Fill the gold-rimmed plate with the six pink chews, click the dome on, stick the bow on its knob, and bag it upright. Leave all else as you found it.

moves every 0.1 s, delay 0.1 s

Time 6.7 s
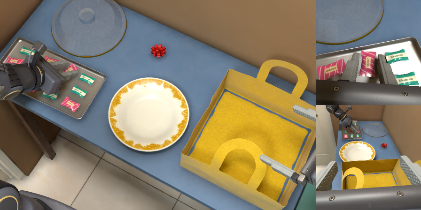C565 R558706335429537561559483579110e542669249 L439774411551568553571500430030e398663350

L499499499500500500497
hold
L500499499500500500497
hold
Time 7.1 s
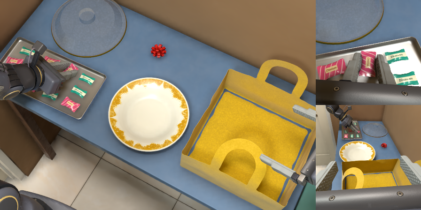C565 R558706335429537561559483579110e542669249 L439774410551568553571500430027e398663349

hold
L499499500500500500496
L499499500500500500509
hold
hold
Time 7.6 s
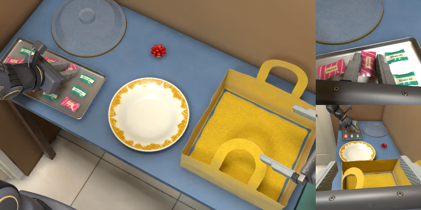C565 R558706335429537561559483579110e542669249 L439774410551568553571500430027e398663349

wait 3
L499495499
L500489499
L503480497
L508473495500500499500
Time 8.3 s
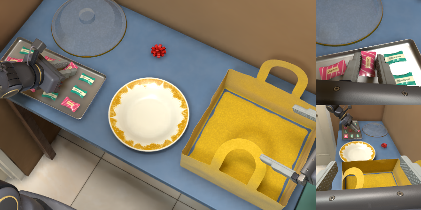C565 R558706335429537561559483579110e542669249 L439771410551568553571500430027e397662347

L519475489500501499500
L530483483500502500500
L540491477500504500500
L546496474500507500500
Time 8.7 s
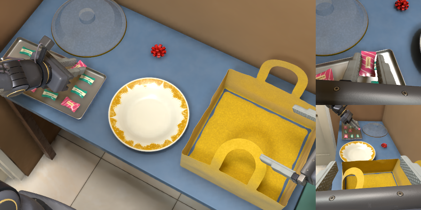C565 R558706335429537561559483579110e542669249 L448762405553568552570500429027e393658338

L549499472500508500500e526497501
L548500473500508499500e536496498
L548500473501508499500e541496494
L547499473501508500500e543497489
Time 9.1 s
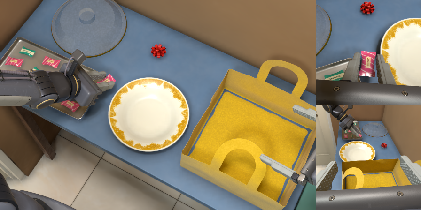C565 R558706335429537561559483579110e542669249 L469762394558567545562500421027e403656337

L544500474500507500500e544497486
L538502478500505499500e543500484
R499499500 L529507484e543503486
L519512489500501500500e541506489
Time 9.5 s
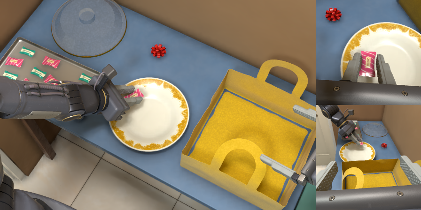C565 R558706335429537561559483579110e542669249 L487763383562567540555500416027e422655331

L510517493e540509493
L505520496
L501517498
L499512499500500500510
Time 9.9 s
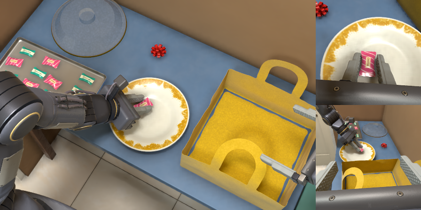C565 R558706335429537561559483579110e542669249 L491770381562568540554500416027e438659328

L499507500500500500508
L499502500
hold
hold
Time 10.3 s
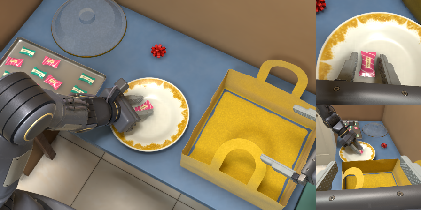C565 R558706335429537561559483579110e542669249 L491773381562567540554500416037e443661329

hold
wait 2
L499495499
L497489499
L494480499
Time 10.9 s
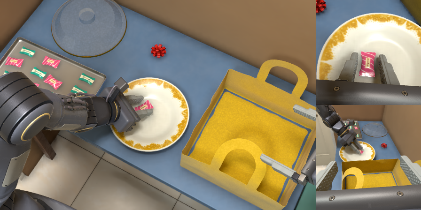C565 R558706335429537561559483579110e542669249 L491772381562568540554500416035e442661328

L489474501500500500518
L481477505500499500500
L471484512500497499500
L462493519500493499500
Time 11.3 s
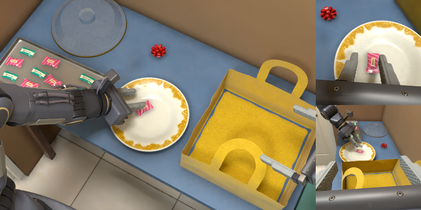C565 R558706335429537561559483579110e542669249 L485762382562567541555500417035e427655327

L456499523500488500500
L453502525500484500500e498500498
L451503525500483500500e504500498
L451503526500482500500e503501502
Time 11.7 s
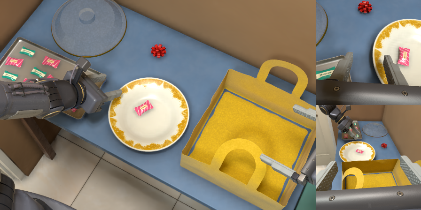C565 R558706335429537561559483579110e542669249 L466762393553567551570500428053e419654328

L450503527500482500500e501502506
L450503526501482500500e501503508
L451503525501482500500
L452503524500483500500
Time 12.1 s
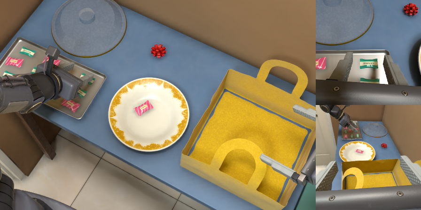C565 R558706335429537561559483579110e542669249 L445764404538567564586500449053e419655330

L456503522500485500500
L463502519500490500500
L469501515500494501500
L478501510500497501500
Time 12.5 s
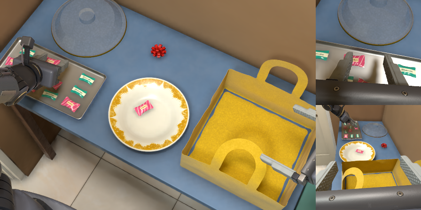C565 R558706335429537561559483579110e542669249 L428765413526567569594499465053e417656336

L486500506
L494500503
hold
hold
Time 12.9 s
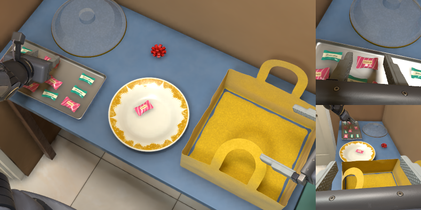C565 R558706335429537561559483579110e542669249 L423765416524567570594500467053e414657338

hold
L500504501
L501509502501499500500
L501514504
